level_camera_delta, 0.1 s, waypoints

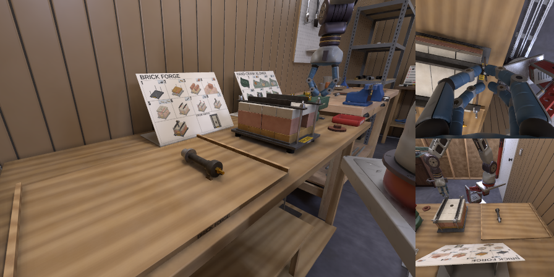R 408 79 715, -1 100 0, 82 1 -58, 4, tips 18 -13 146, 18 8 145, -18 13 147, -18 -7 145. Base. Camera 1096, 0 34 94, 100 1 0

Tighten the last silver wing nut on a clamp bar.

R480495482500424500514t500495500i500508500m500505499r500490501 B500500500
